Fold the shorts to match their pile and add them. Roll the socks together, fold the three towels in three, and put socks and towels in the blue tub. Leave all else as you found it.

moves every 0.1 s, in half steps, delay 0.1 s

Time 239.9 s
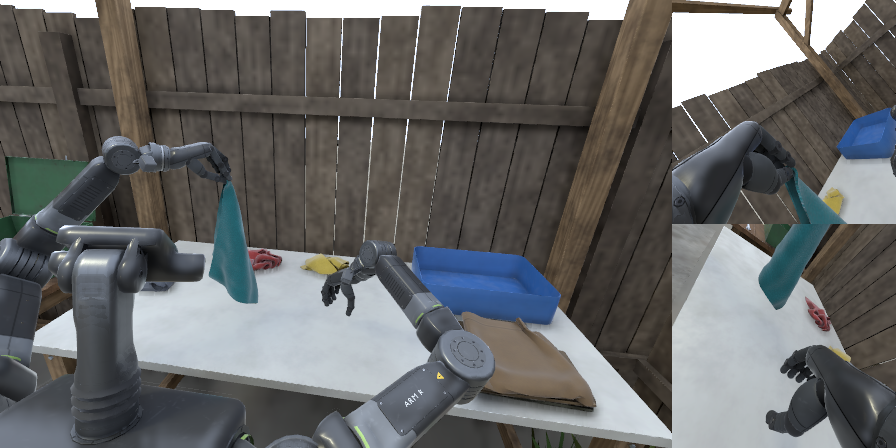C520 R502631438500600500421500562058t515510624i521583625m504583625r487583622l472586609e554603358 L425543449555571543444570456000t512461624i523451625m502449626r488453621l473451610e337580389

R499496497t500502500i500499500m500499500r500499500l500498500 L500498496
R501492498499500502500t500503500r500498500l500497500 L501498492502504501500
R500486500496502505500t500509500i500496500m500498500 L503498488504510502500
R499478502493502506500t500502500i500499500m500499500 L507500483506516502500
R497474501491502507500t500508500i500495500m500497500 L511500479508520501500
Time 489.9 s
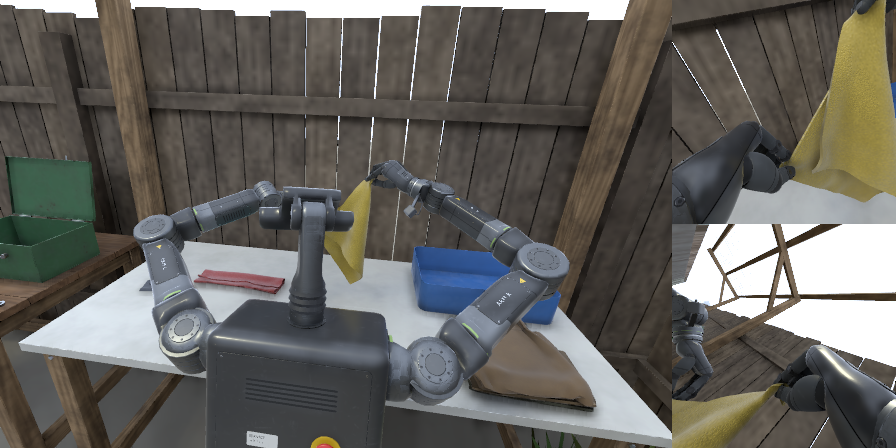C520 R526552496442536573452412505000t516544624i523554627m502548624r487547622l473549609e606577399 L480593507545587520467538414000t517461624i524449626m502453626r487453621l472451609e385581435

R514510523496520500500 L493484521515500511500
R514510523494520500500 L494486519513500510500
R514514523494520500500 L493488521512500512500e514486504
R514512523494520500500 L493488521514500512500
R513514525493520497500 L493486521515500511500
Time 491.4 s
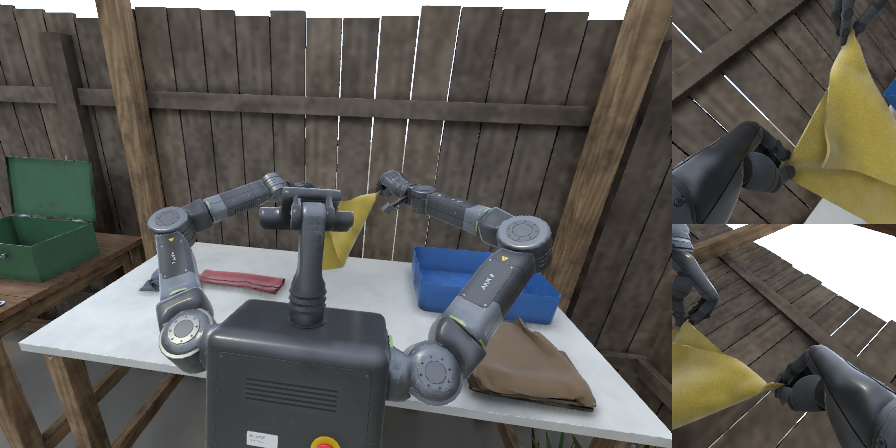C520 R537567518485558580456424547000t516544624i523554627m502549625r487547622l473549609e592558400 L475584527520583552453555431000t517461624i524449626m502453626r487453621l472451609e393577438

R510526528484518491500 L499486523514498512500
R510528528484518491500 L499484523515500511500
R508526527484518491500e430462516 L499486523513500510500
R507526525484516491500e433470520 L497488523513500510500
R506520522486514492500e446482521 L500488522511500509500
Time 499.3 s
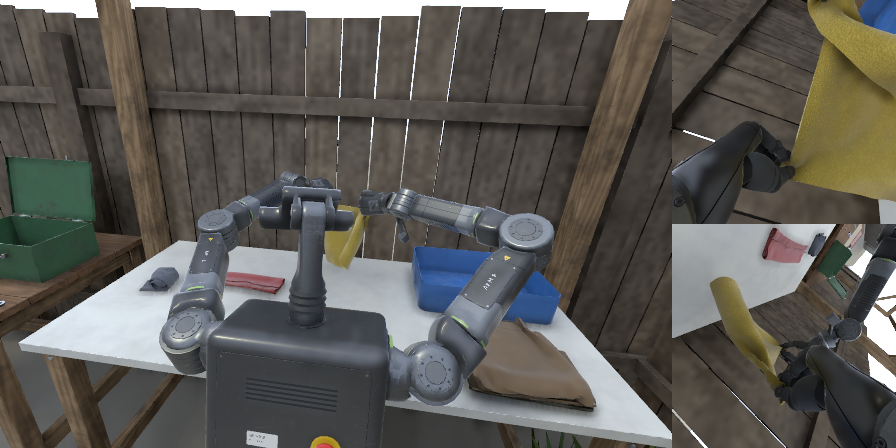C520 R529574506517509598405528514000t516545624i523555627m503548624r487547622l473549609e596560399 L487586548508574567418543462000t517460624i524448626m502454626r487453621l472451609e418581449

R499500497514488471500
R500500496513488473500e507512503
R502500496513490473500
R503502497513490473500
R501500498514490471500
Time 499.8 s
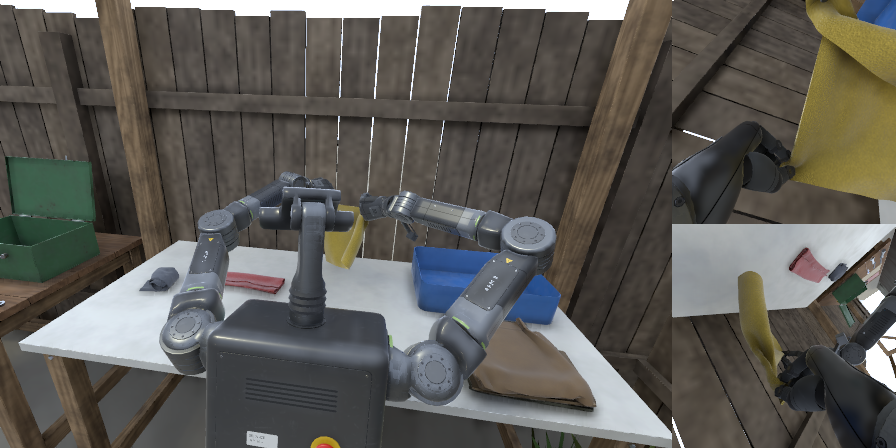C520 R529575506508495600413549509000t516545624i523555627m503548624r487547622l473549609e597562399 L487586548508574566418543462000t517460624i524448626m502454626r487453621l472451609e418581449

R501500498513490473500e502502501
R499500497513490473500e507512505
R502500496513488473500
R501500498516488472500
R503498499516490472500e504506502
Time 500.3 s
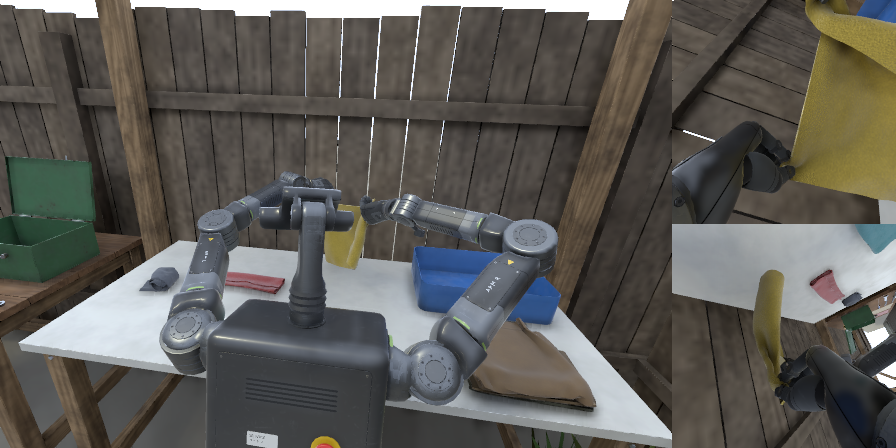C520 R530575506494481598428569509000t516545624i523555627m503548624r487547622l473549609e598563398 L487586548508574566418543462000t517460624i524448626m502454626r487453621l472451609e418581449

R501500498513490473500e507514505
R502500496513490473500 L499498497
R503500499515490474500
R503498499516492472500
R501498498516492472500e504504502
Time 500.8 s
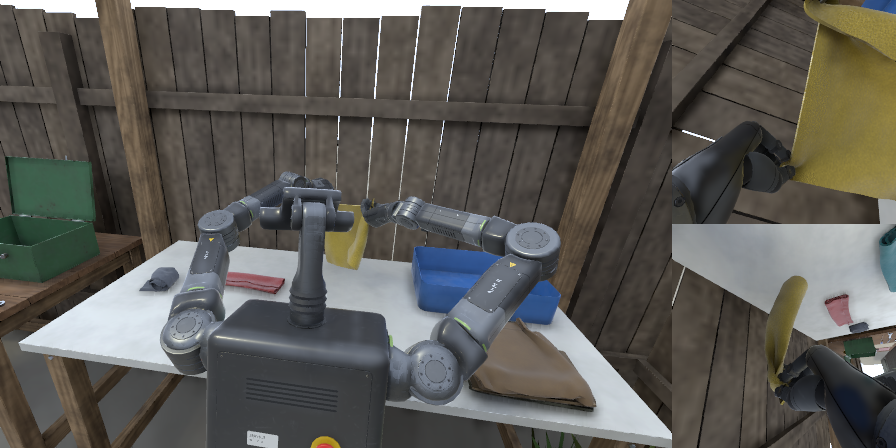C520 R530575507480471594445582513000t516546624i523555627m503548624r487547622l473549609e600565398 L487586549508574566418543462000t517460624i524448626m502454626r487453621l472451609e418581449

R499498497516490472500e507512505
R501500498515490474500 L499498497
R503500499515490474500
R503498499515492474500
R503496499516492472500
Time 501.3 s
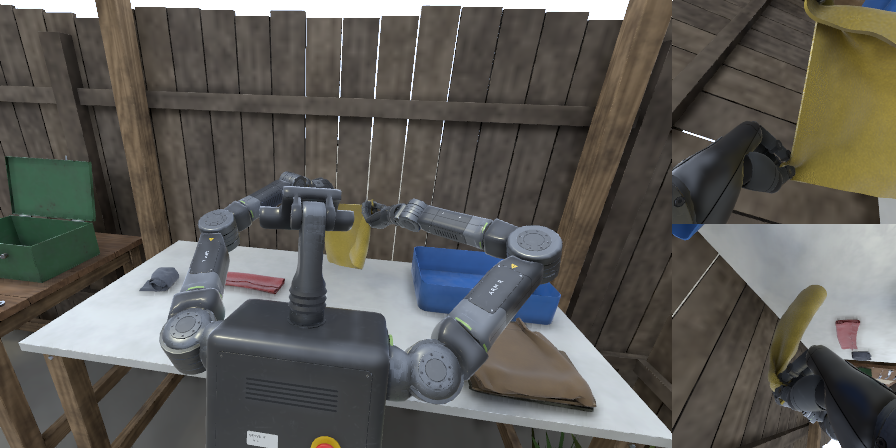C520 R530575507465466587464591521000t516546624i523555627m503548624r487547622l473549609e601566397 L488586549508574566418543462000t517460624i524448626m502454626r487453621l472451609e418581449

R503498499516492472500
R503498499516492472500
R501496498516492472500
R501496498516492472500i495474488
R501496498515492474500
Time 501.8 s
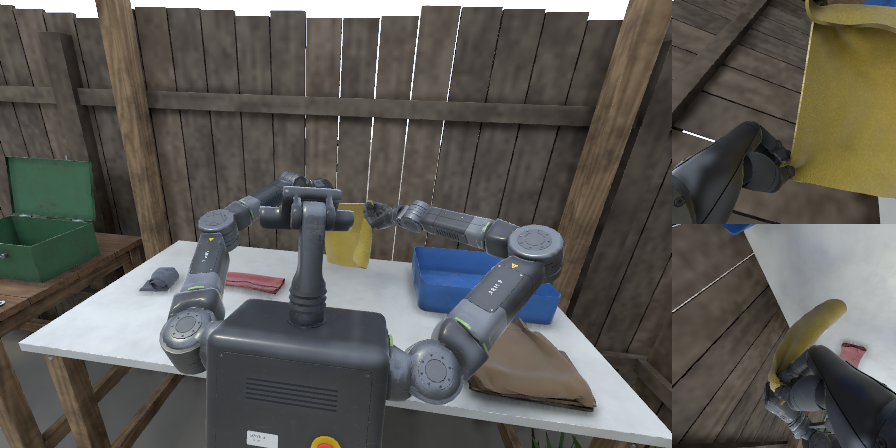C520 R530575507451464580482593531000t516546624i523555627m503548624r487547622l473549609e601566397 L488586548508574566418543462000t517460624i524448626m502454626r487453621l472451609e418581449

R501498498510494482500
hold
hold
hold
hold
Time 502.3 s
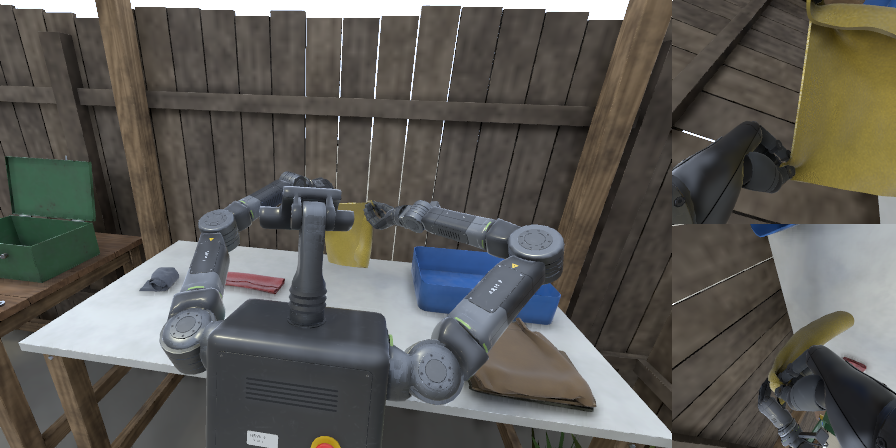C520 R530575507444466575492593537000t516546624i523555627m503548624r487547622l473549609e601566397 L488586548508574566418543462000t517460624i524448626m502454626r487453621l472451609e418581449

hold
hold
L497498497
hold
hold
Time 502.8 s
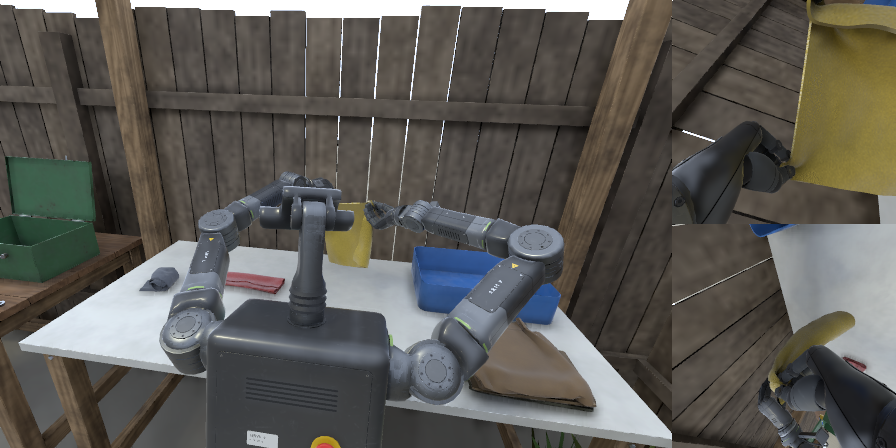C520 R530575507444466575492593537000t516546624i523555627m503548624r487547622l473549609e601566397 L487586548508574566418543462000t517460624i524448626m502454626r487453621l472451609e418581449

hold
hold
hold
hold
hold
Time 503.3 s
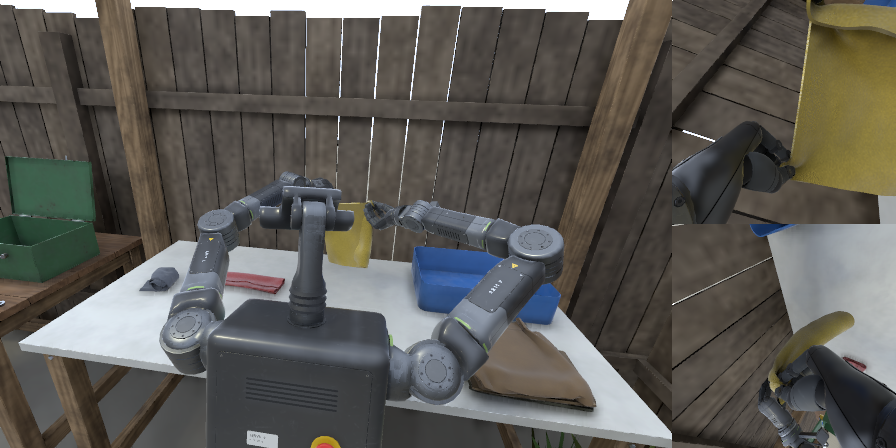C520 R530575507444466575492593537000t516546624i523555627m503548624r487547622l473549609e601566397 L487586548508574566418543462000t517460624i524448626m502454626r487453621l472451609e418581449

hold
hold
hold
hold
R499496497503502493500
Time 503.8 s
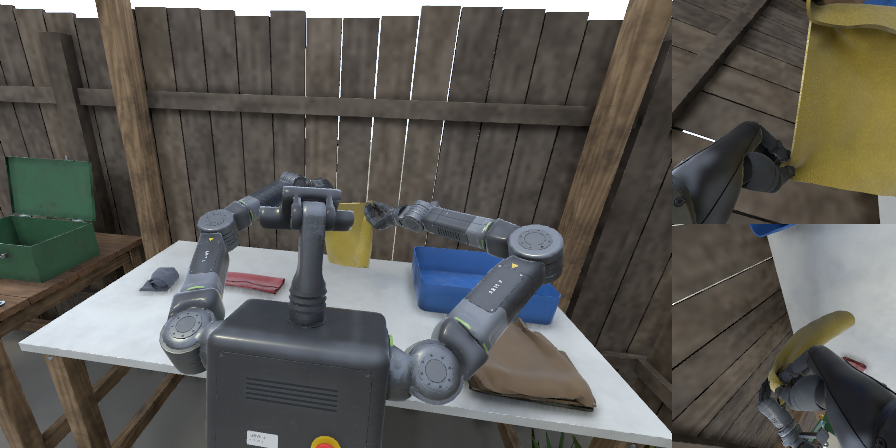C520 R530575507444466575492593537000t516546624i523555627m503548624r487547622l473549609e601566397 L487586548508574566418543462000t517460624i524448626m502454626r487453621l472451609e418581449

R499496497504502486500
R499496497507504479500
R501496498509506473500
R499496497513506469500
R499496497516506466500
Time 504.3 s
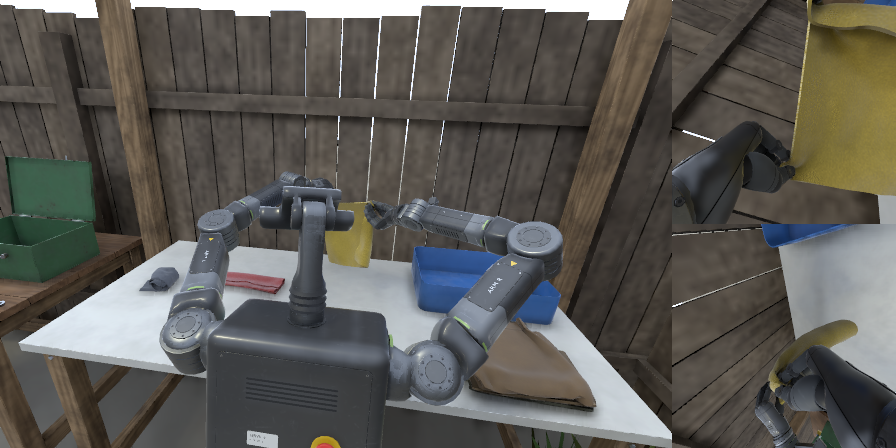C520 R530575507441471575508591541000t516546624i523555627m503548624r487547622l473549609e599563396 L487586548508574566418543462000t517460624i524448626m502454626r487453621l472451609e418581449

R499496497520504467500
R501496498524504469500
R503496499523500471500
R503498499525498471500
R501496498525498471500
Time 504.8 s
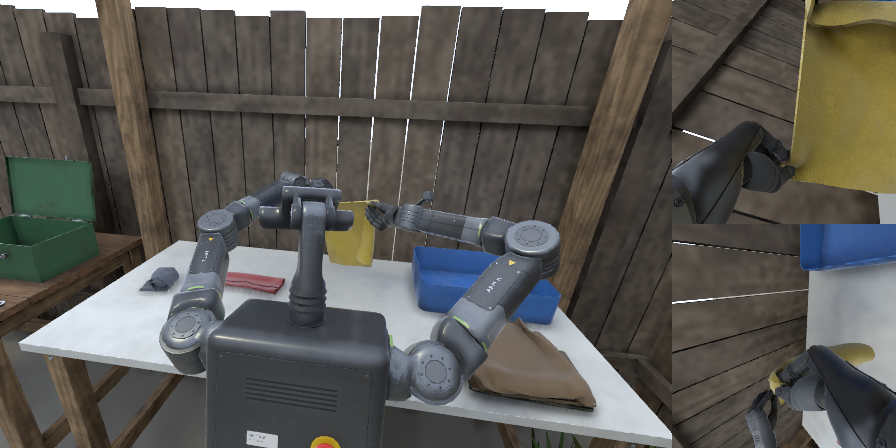C520 R530575507435475571532576556000t516546624i523555627m503548624r487547622l473549609e600565397 L487586548508574566418543462000t517460624i524448626m502454626r487453621l472451609e418581449

R501498498527498472500
R501496498527498472500
R501498498526496474500
R501496498526496474500
R501496498527496472500
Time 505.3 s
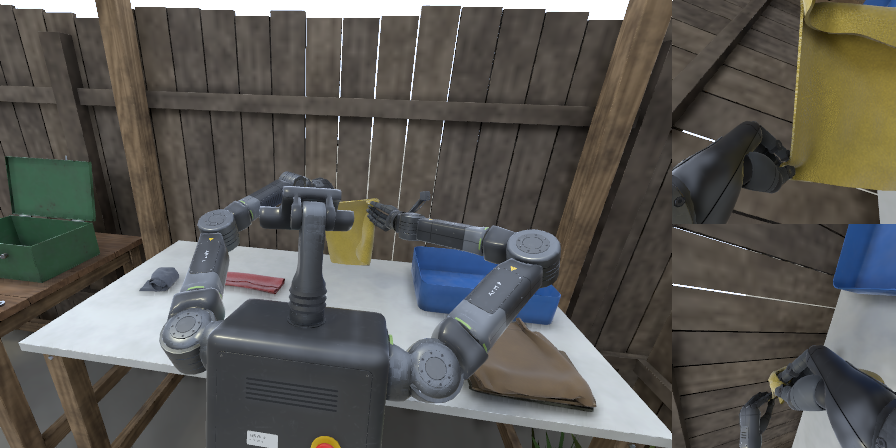C520 R530575507428476565545554571000t516547624i523555627m503548624r487547622l473549609e602570399 L487586548508574566418543462000t517460624i524448626m502454626r487453621l472451609e418581449

R501496498527498472500
R501496498529498473500
R501496498528498475500
R503498499526498474500
R501496498527498472500
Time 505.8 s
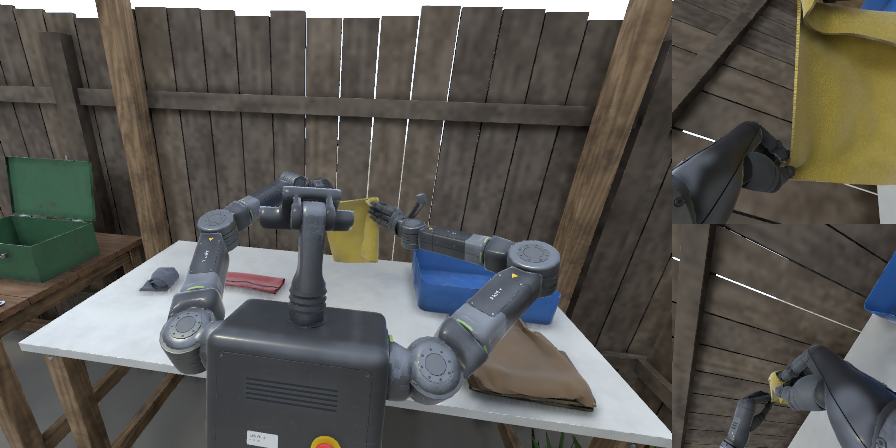C520 R530575507420480557553522582000t516547624i523555627m503548624r487547622l473549609e605578401 L487586548508574566418543462000t517460624i524448626m502454626r487453621l472451609e418581449

R501496498527498472500
R499494497527498472500
R501496498527498472500
R501496498527498472500
R501496498527500472500e503514503 L497496497
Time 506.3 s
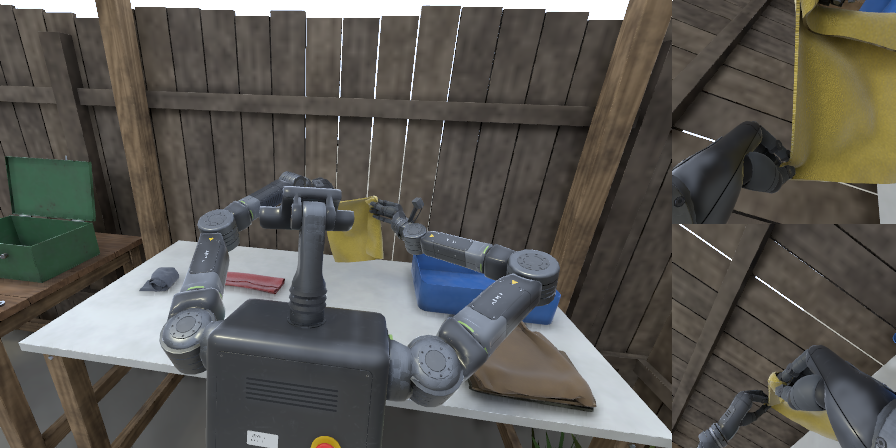C520 R530575507415488552553493585000t516547623i523555627m503548624r487547622l473549609e607582402 L487586548508574566418543462000t517460624i524448626m502454626r487453621l472451609e418581449

R501494498525500471500
R501494498525500471500 L495496496
R503494499525500471500 L495496496
R504496500525500471500t504532482 L496496494501498498500
R504496500525502471500i495474488 L496496494
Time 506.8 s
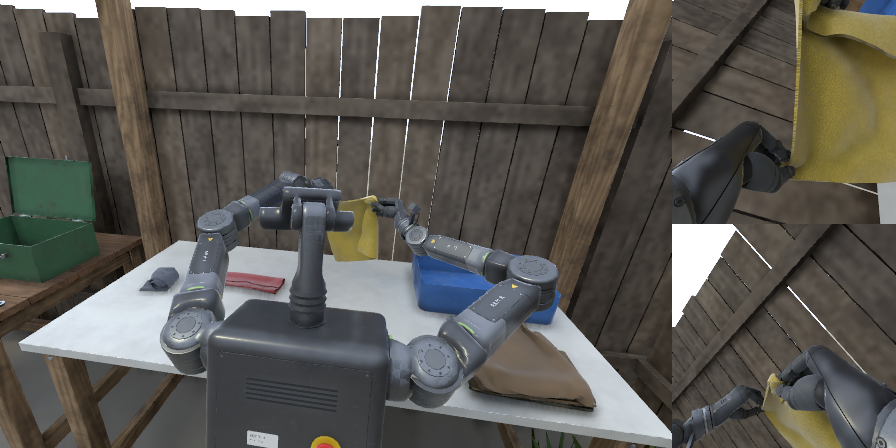C520 R531575507414498550547462580000t516548623i523555627m503548624r487547622l473549609e607586402 L487586548508574567418543462000t517460624i524448626m502454626r487453621l472451609e417581448

R504496500523502471500 L494496493499498497500
R504494502523502471500 L494496493499498497500
R504494502524502469500 L494496493499496497500
R504496502524502469500 L494496493
R506496502523502471500 L494496493501498498500
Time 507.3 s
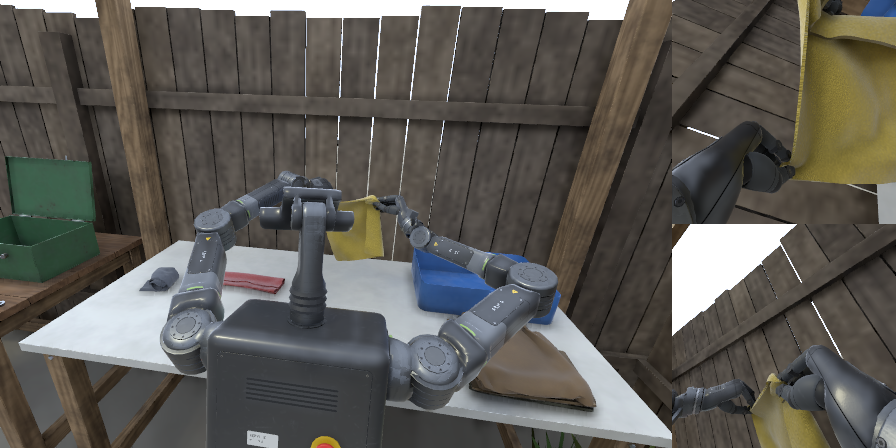C520 R532575508416512553533434567000t516549623i523556627m502548624r487547622l473549609e608592403 L486585547508574566420545460000t517460624i524448626m502454626r487453621l472451609e415580448

R506496502521504470500 L492496492500496496500
R506498502521504470500 L492496492500496496500
R506496502522504468500e498508506 L492494492500496496500
R505500504520504467500 L492494492
R504494506520504467500 L492494492500496496500
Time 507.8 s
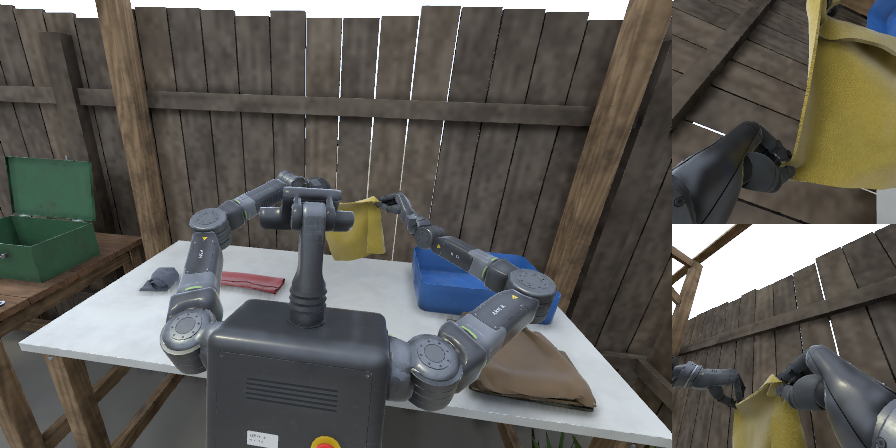C520 R535575510422523559514416553000t516549623i523556627m502548624r487547622l473549609e609595404 L485585546509574566423547457000t517460624i524448626m502454626r487453621l472451609e412580447

R504498506520504467500 L491494490500496496500e490490494
R506498507520504467500 L489492489500494496500
R505498509518506466500 L489492489500494496500
R507498514516508466500 L488492488500494494500
R508500518515508465500 L486492488499494493500
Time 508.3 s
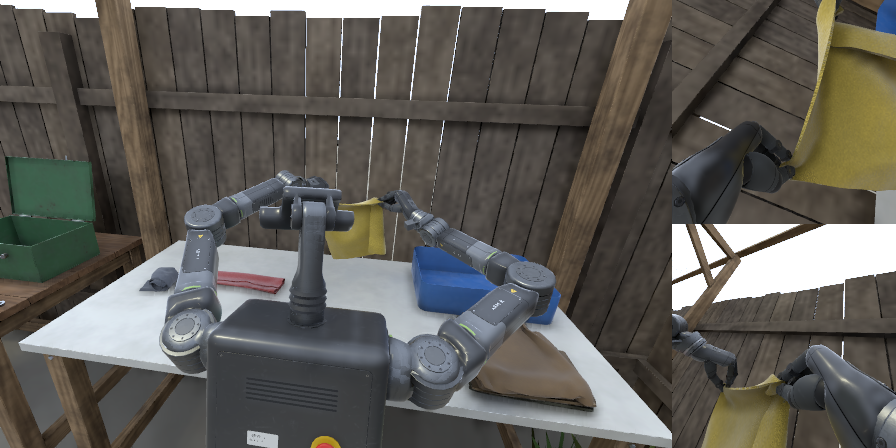C520 R537576513432533566493408539000t516549623i523556627m502549624r487547622l473549609e607590404 L483583545508574567426549454000t517460624i524448626m502454626r487453621l472451609e410577445

R509502521512510466500 L485490485499492493500
R508502523508514466500 L485490485499490493500
R505502524500518468500 L485490485499490491500
R503500523493520469500 L485490485499490491500
R500500526487522473500 L483490484499490491500
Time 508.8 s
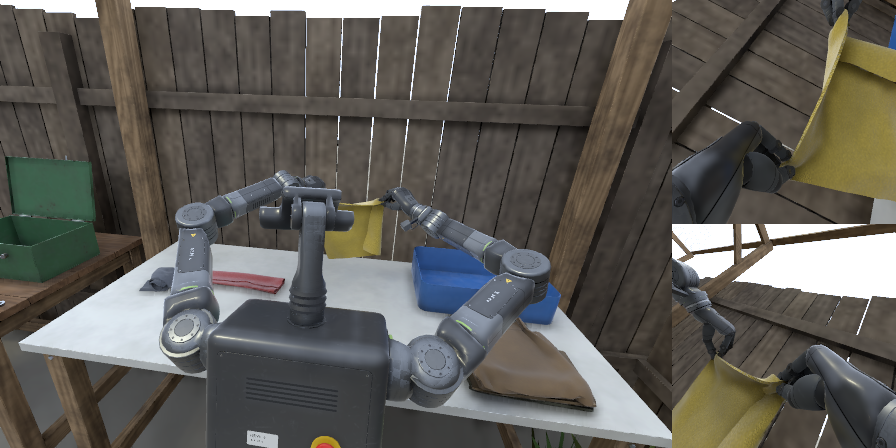C520 R540577519451545575471411534000t516550623i523556627m502549624r487547622l473549609e604582405 L480582542508574567433554449000t517460624i524448626m502454626r487453621l472451609e405575443

R500500526487524475500 L485488485499492491500
R498500525484526476500 L484490487499492493500t502472487
R494500524483526478500 L486492488499492493500
R494498519483526478500 L490492487499492493500
R494500515484526476500e432430506 L489492489500494496500
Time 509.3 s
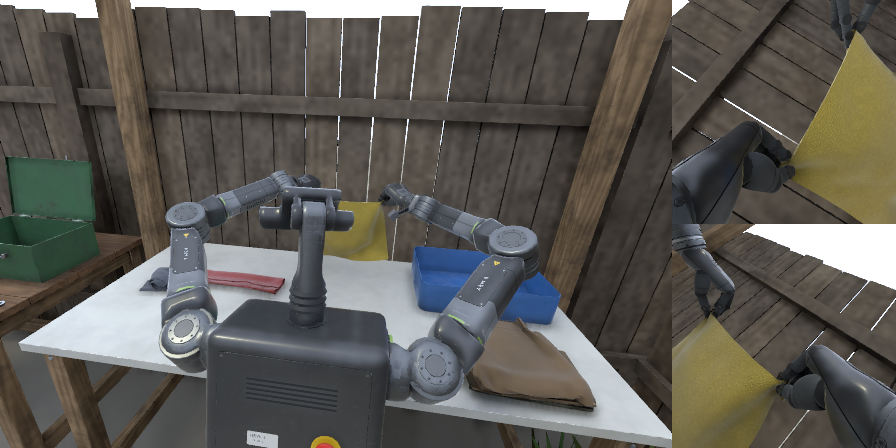C520 R541579527480564575461425554000t516550623i523557627m502549624r487547622l473549609e592565407 L476580538509574567442558443000t517460624i524448626m502454626r487453621l472451609e400574440

R494496510486526477500e437442506 L492494492499496497500
R495496507485524479500e450464512 L494496493
R495496502487520484500e465482511 L498496495501498498500
R496498498492514488500
R498500499496508494500
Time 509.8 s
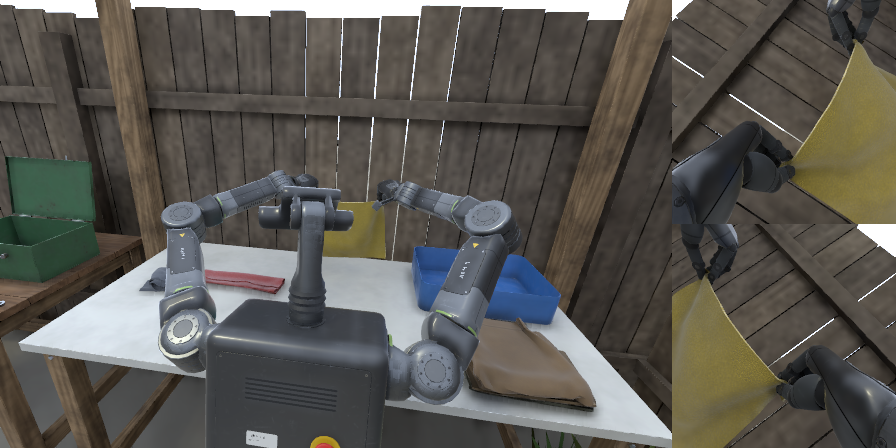C520 R541579529506573568462439569000t516550623i523557628m502549624r487547622l473549609e582556409 L474579537508574567445559441000t517460624i524448626m502454626r487453621l472451609e399574440

R499498497
hold
hold
hold
hold
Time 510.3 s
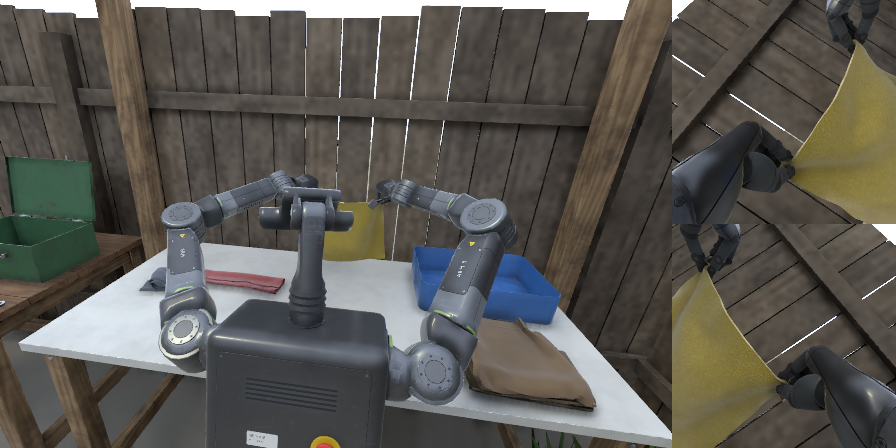C520 R541579529509574567462441571000t516550623i523557628m502549624r487547622l473549609e581556409 L474579537508574567445559441000t517460624i524448626m502454626r487453621l472451609e399574440

hold
L501498498
hold
hold
hold
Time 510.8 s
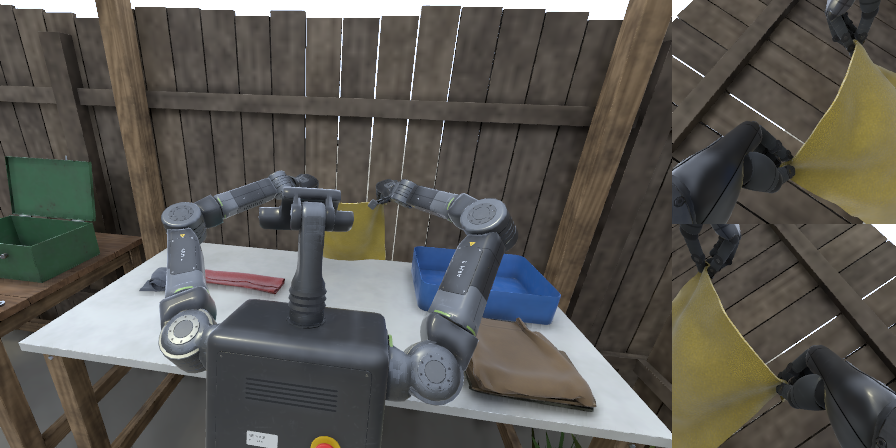C520 R541579529508574567462441571000t516550623i523557628m502549624r487547622l473549609e581556409 L474579537508574567445559441000t517460624i524448626m502454626r487453621l472451609e399574440

hold
hold
hold
hold
hold
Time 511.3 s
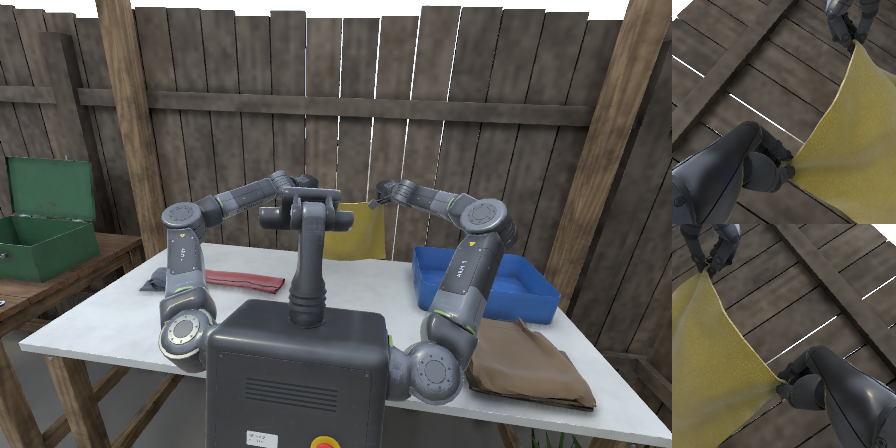C520 R541579529508574567462441571000t516550623i523557628m502549624r487547622l473549609e581556409 L474579537508574567445559441000t517460624i524448626m502454626r487453621l472451609e399574440

hold
hold
hold
hold
hold
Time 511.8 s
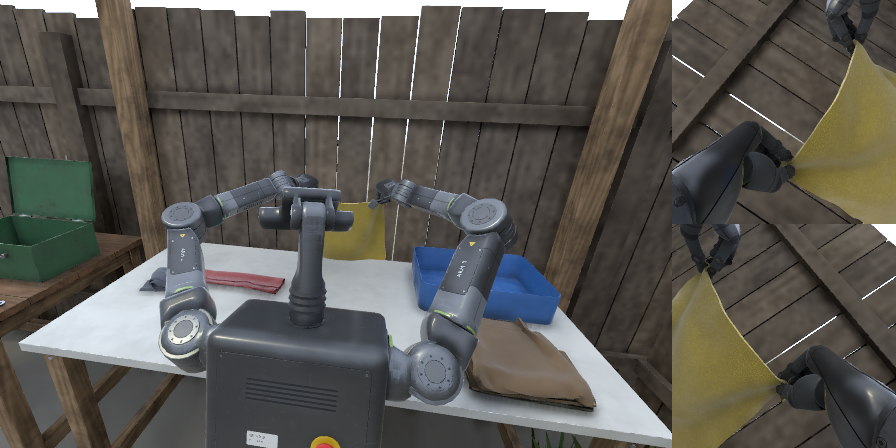C520 R541579529508574567462441571000t516550623i523557628m502549624r487547622l473549609e581556409 L474579537508574567445559441000t517460624i524448626m502454626r487453621l472451609e399574440

hold
hold
hold
hold
hold
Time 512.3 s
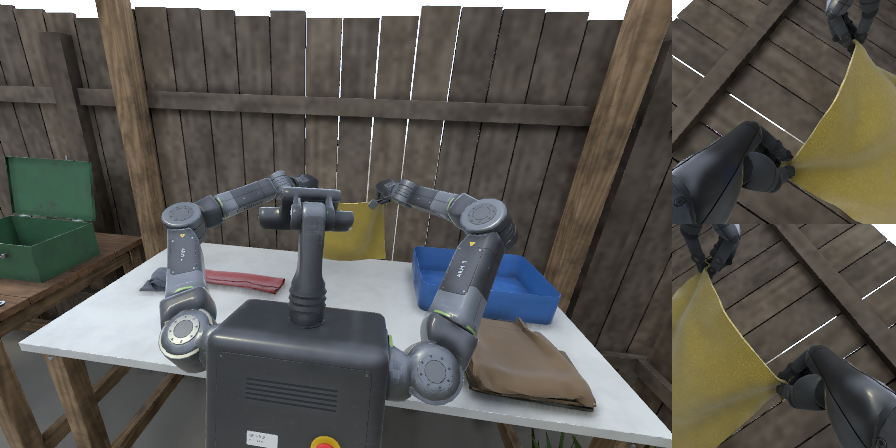C520 R541579529508574567462441571000t516550623i523557628m502549624r487547622l473549609e581556409 L474579537508574567445559441000t517460624i524448626m502454626r487453621l472451609e399574440

hold
hold
hold
hold
hold
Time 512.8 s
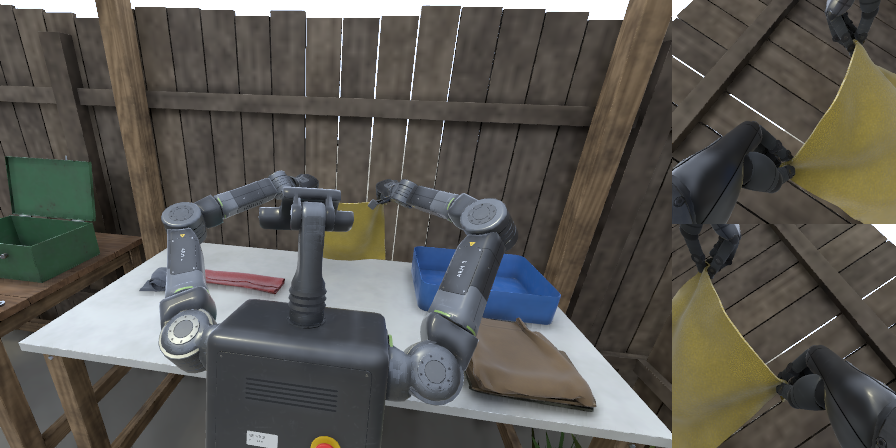C520 R541579529508574567462441571000t516550623i523557628m502549624r487547622l473549609e581556409 L474579537508574567445559441000t517460624i524448626m502454626r487453621l472451609e399574440

hold
hold
hold
hold
hold
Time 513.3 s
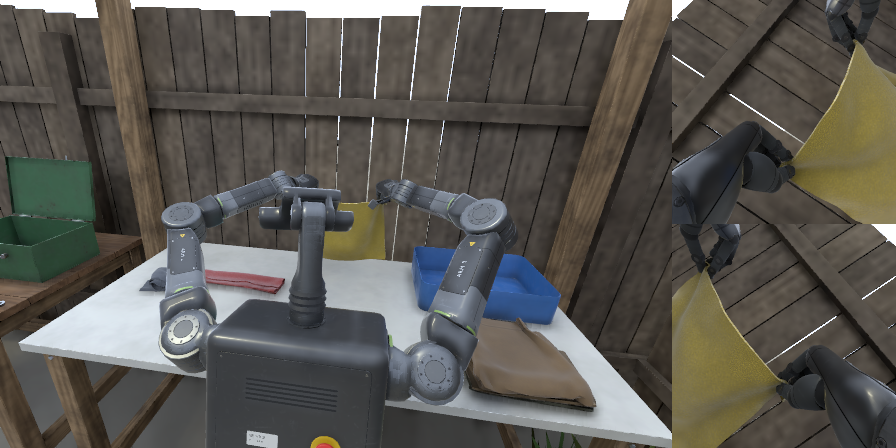C520 R541579529508574567462441571000t516550623i523557628m502549624r487547622l473549609e581556409 L474579537508574567445559441000t517460624i524448626m502454626r487453621l472451609e399574440

hold
hold
R502508496498500499500e505512509 L502508496e502498501
R502520496e514520508 L500520496498500499500
R502536494498500499500e521530513 L498534495
R501544492498500499500e521530511 L497542492497500501500
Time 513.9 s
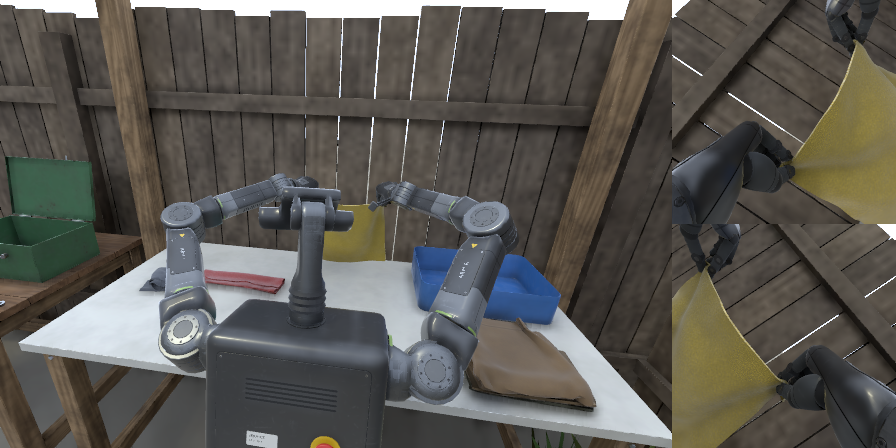C520 R541583529508575566462441571000t516550623i523557628m502549624r487547622l473549609e583559410 L474583537509575566445559441000t517460624i524448626m502454626r487453621l472451609e398575440

R501550487496500500500 L496550490496500500500
R500548485496500500500 L495550485496500500500
R500548480496500500500 L497548481496500500500
R497548477496500500500 L497546477496500500500
R497544471493500501500 L497542471493500501500
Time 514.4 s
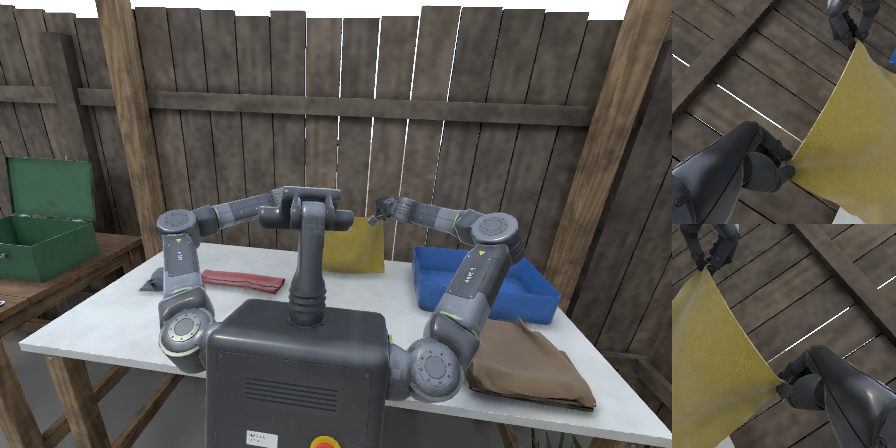C520 R541595526508577564462443573000t516550623i523557628m502549624r487547622l473549609e588564410 L473595534508577564445557439000t517460624i524448626m502454626r487453621l472451609e395579440

R494540463493500501500 L496542464493500501500
R494538458494500500500 L494538458493500501500
R492538456494500500500 L495538455494500500500
R494538456491500501500 L494536456493500501500e479506489
R496538457491500501500 L494538456493500501500
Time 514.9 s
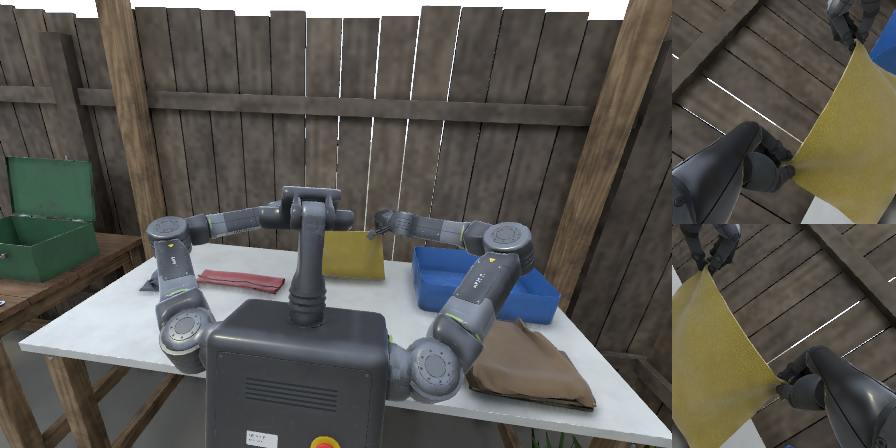C520 R540607515508581559463448577000t516550623i523557628m502549624r487547622l473549609e595569407 L472607524508581559445553435000t517460624i524448626m502454626r487453621l472451609e388584438

R496538457491500501500 L494534456490500502500
R496536457491502501500 L494538458488500502500
R494536458488500502500 L495536459488500502500
R494536458488500502500e509500489 L495536459491500501500
R494536456488500502500e509500489 L494534456491500501500
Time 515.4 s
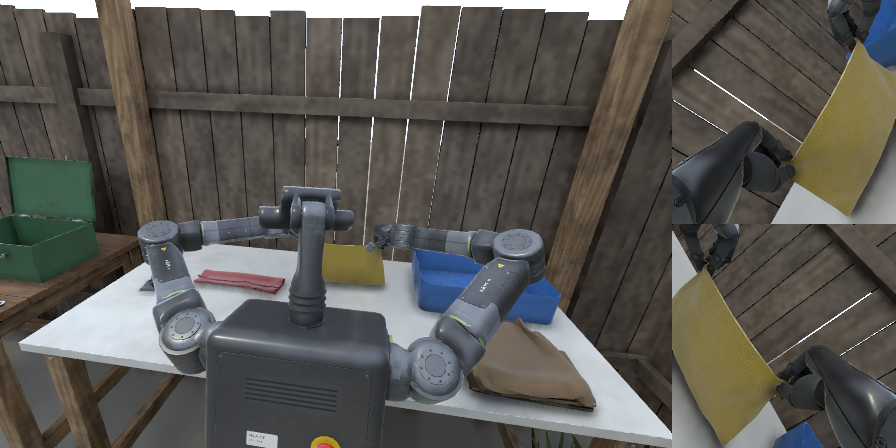C520 R539617505506585552463454581000t516550623i523557628m502549624r487547622l473549609e599571404 L471616513507585552444546431000t517460624i524448626m502454626r487453621l472451609e383587435

R494534456489500500500e508504492 L494534456490500502500
R494532456489500500500e510504491 L494534456488500502500
R494534456489500500500e509506493 L497534455488500502500
R494532456488500502500e509508493 L494532456488500502500
R495534455488500502500e508504492 L495534455488500502500
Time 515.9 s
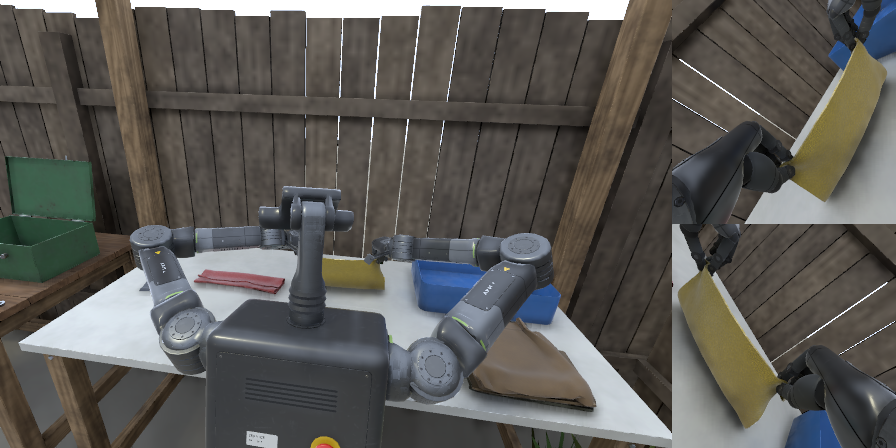C520 R537625495506589545463460584000t516550623i523557628m502549624r487547622l473549609e602572402 L470625503506589545444540428000t517460624i524448626m502454626r487453621l472451609e380588433

R494532456487500501500 L494532456487500501500
R492530456487500501500 L494530456487500501500
R493532454484500502500e510514496 L493532454486500503500
R495532455484500502500e515522495 L495532455486500503500
R495530455484500502500e513518495 L495530455484500502500
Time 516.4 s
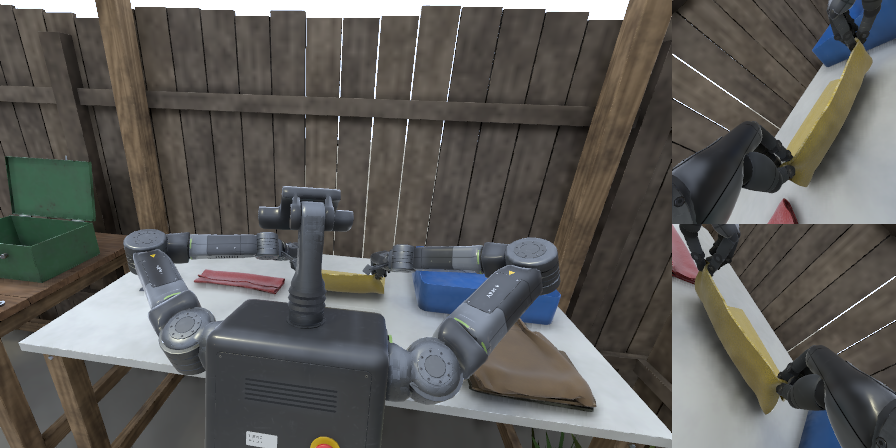C520 R536634484505594535464469588000t516550623i523557628m502549624r487547622l473549609e604574400 L468634492504594535443531424000t517460624i524448626m502454626r487453621l472451609e377590431

R495530455484500502500 L493530454484500502500e494498493
R494526456487500501500 L494526456486500503500
R495524461488500502500 L495522459488500502500
R495520465488500502500 L497520466490500502500
R497514475491500501500 L497514475493500501500
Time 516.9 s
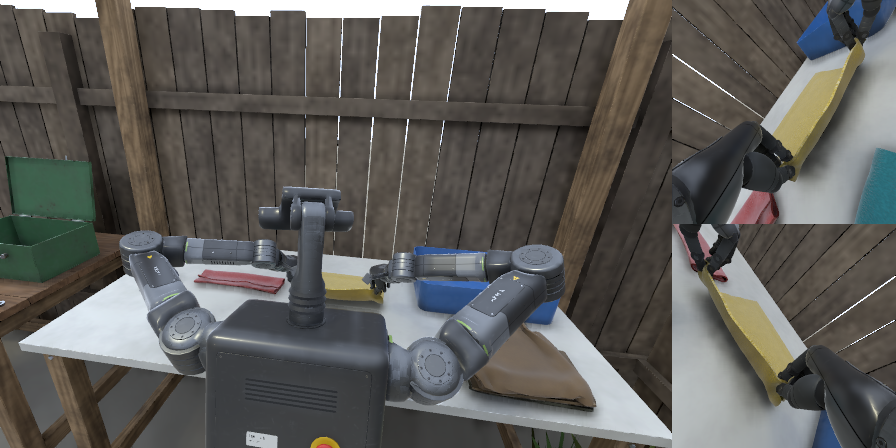C520 R534641473503597523465479591000t516550623i523557628m502549624r487547622l473549609e606577399 L467641481503597523443521421000t517460624i524448626m502454626r487453621l472451609e375591430

R497506486 L499506487496500500500
hold
hold
hold
R501498498
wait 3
R500496504496500500500 L500496504496500500500
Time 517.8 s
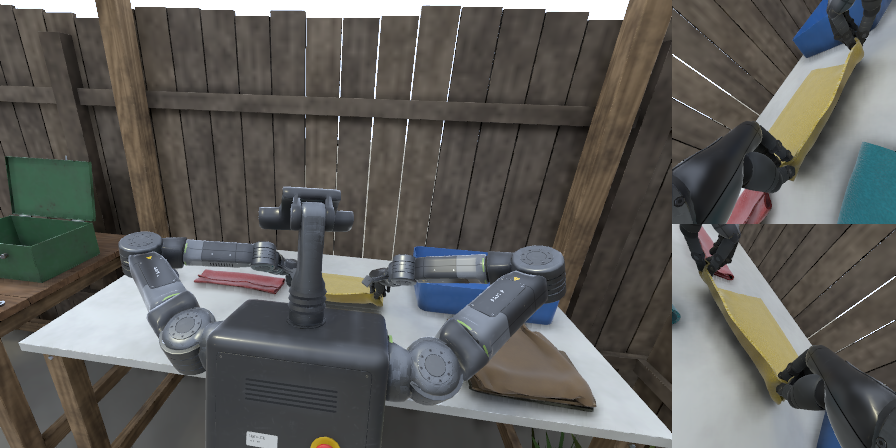C520 R534643470503598521465482592000t516550623i523557628m502549624r487547622l473549609e607578398 L466643479502598521443518420000t517460624i524448626m502454626r487453621l472451609e375591429

R504492512491500501500 L501492513493500501500
R505490519487500501500 L503488523488500502500
R504488526484500502500e488492514 L506488528486500503500
R505490530481500503500e487502521 L506490533482500501500
R506492533480500502500e486504524 L505494535481500503500
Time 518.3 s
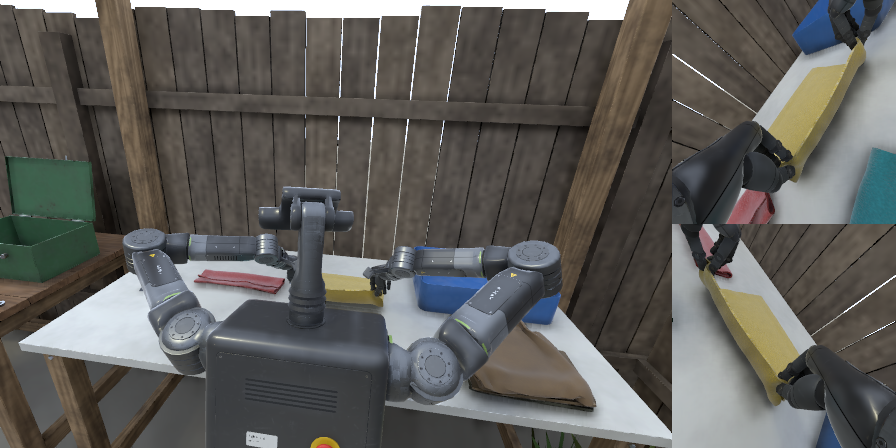C520 R535641475502599511465490593000t516550623i523557628m502549624r487547622l473549609e604576401 L467641483501599512443510419000t517460624i524448626m502454625r487453621l472451609e378589432

R506496533480500502500e480500528 L506496537481500503500
R503500534481500503500 L506498537482500501500
R503504534483500504500 L504502536482500501500
R503508534482500501500 L504508536482500501500
R504510532482500501500 L506510537484500502500
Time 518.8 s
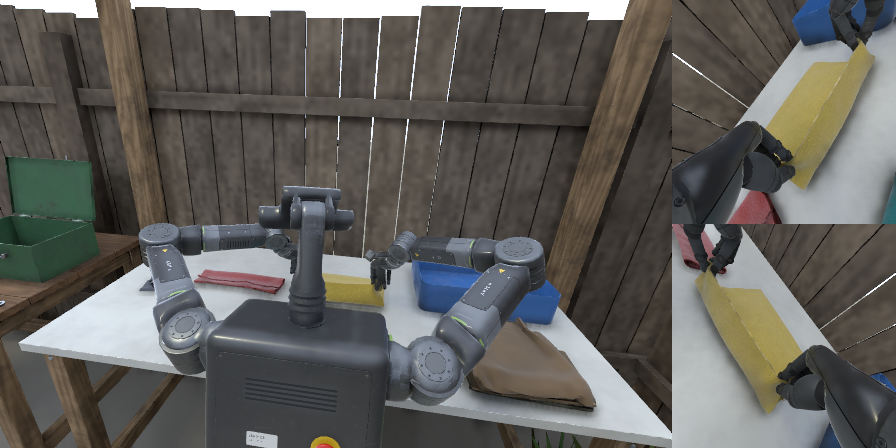C520 R536642483499600494465505593000t516550623i523557628m502549624r487547622l473549609e599577409 L469642493499600495442495418000t517460624i524449626m502454625r487453621l472451609e386588438

R505512530484500502500 L505512535484500502500
R506514528484502502500 L504512532484500502500
R504514528486502503500 L503516529484500502500e536506522
R503520523487500501500 L502520527486500503500
R502522520487500501500 L503522525488500504500
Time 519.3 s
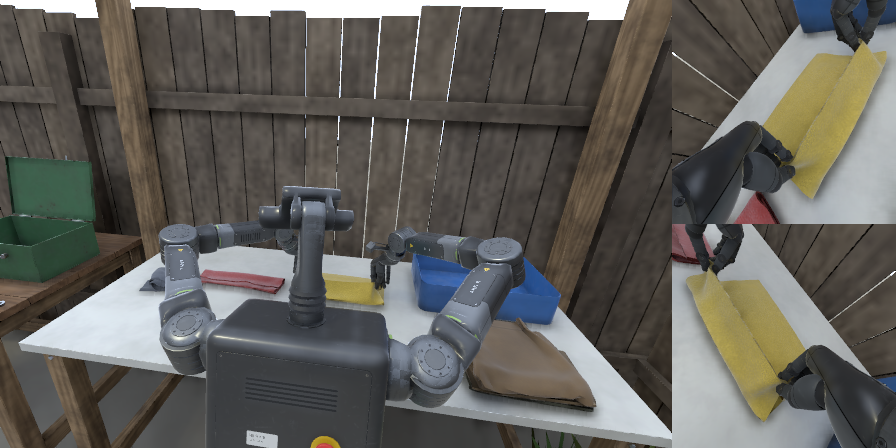C520 R537646490497598480465518592000t516550623i523557628m502549624r487547622l473549609e594582416 L470646501498598480442482420000t517460624i524449626m502454625r487453621l472451609e395590444

R500524520488500502500 L504524521488500502500
R502524516490500502500 L503524519488500502500
R502520512491500501500 L501522513491500501500
R501514507494500500500 L501516509493500501500
L500508504
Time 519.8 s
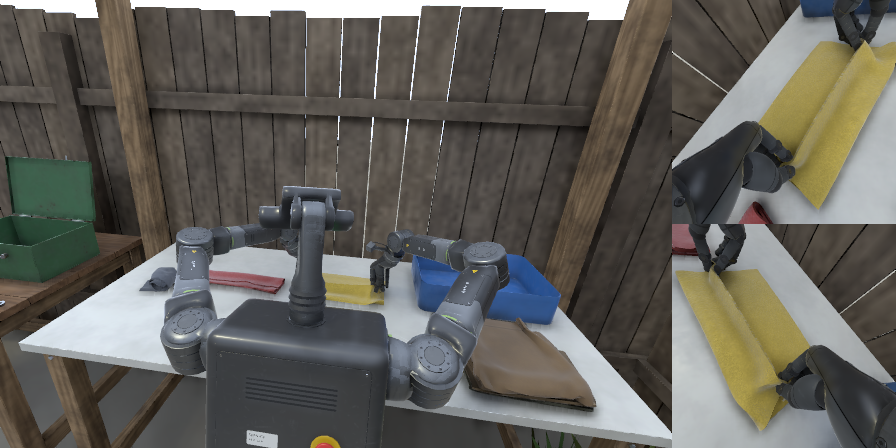C520 R538652494496595470465527590000t516550623i523557628m502549624r487547622l473549609e590586421 L470652506496596471443474422000t517460624i524448626m502454625r487453621l472451609e401595447

R500502500
R501500498
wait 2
Rt503524486i496476490m502495497r500503500l499503501 L501496498t501477489i496514494m502504497r500497501l499498501
R501498498502500501500t500500498i497494497m501508501r499514502l497515502 L501494498503500499500t499496497i498499499m501489501r499488502l497488502
R501496498t500478502i499516499m499525502r499530501l498528501 Lt498519500i499477501m501471501r498472501l498475502
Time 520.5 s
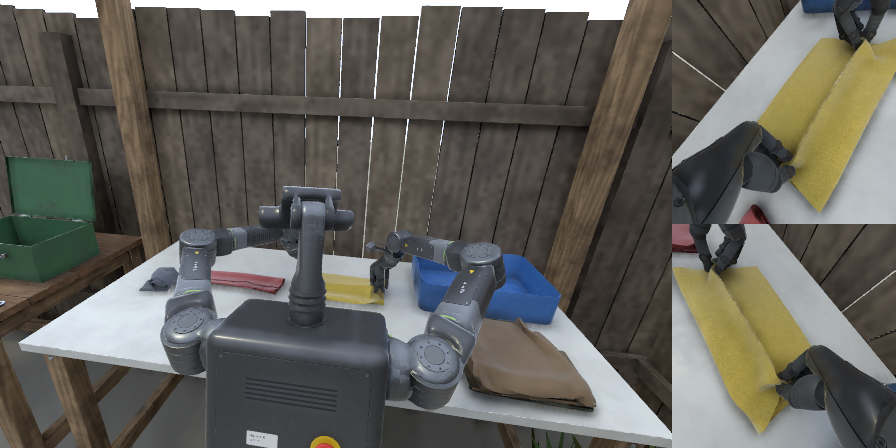C520 R538652495496595470465527590000t516550622i522558628m503549624r487548622l472551610e590587422 L470653506496595470443473423000t517460624i524448626m503453625r487451622l471449610e402595447

R502494496503500499500t499465503i499521499m500526502r500530500l500527500 L499494497504500500500t498528501i498475500m500468501r500473500l502470499
R500494496504500500500t499459502i499520498m502527500l501516499 L499494497t499529501i499473499m501476499r501481499l503478498
R499494497504500500500t499477500i499513498m502514499r501509498l502509498 L499494497504500500500t500515500i498487498r502490499
R499494497504500500500t500492499i500505499m501506499l502505499 L499494497t500504500i499495499r501494499l501496499
R499494497i500501500 L499494497504500500500
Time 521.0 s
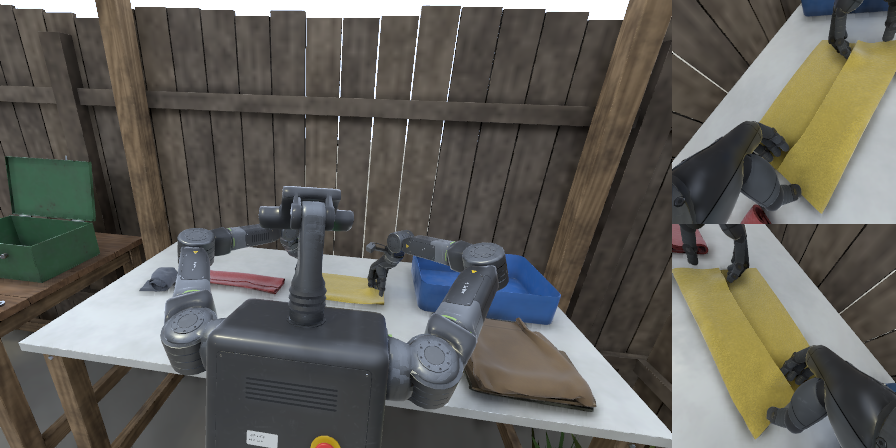C520 R538652495496596473465524590056t515511624i521581625m504582625r487581622l472581610e590586421 L470652506496596473443476422055t515489624i521418625m504419625r487420622l472417610e400594447

R501494498503500499500t500501500 Lt500499500
R501494498504500500500 L500496496503500499500
R501494498 L500494496503500499500
R499494497504500500500 L499494497504500500500
R499494497e496490500 L501494498504500500500
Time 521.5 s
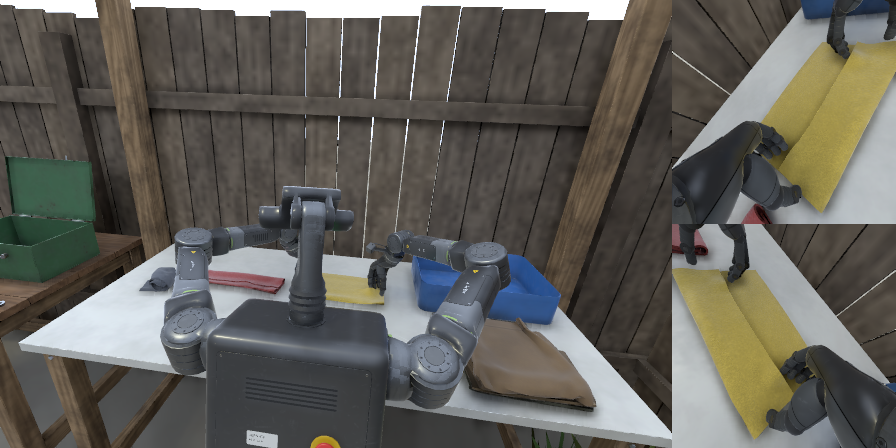C520 R538651495497597475465522591055t515512624i521582626m504582625r487582621l473584610e591585420 L470651506497597475443478421054t515488625i521419625m504419625r488418622l473416609e399594446

R499494497503500499500e498494499 L499496497
R499494497503500499500e497496501 L499494497503500499500
R499494497504500500500 L499494497504500500500
L501492498
R500496496503500499500
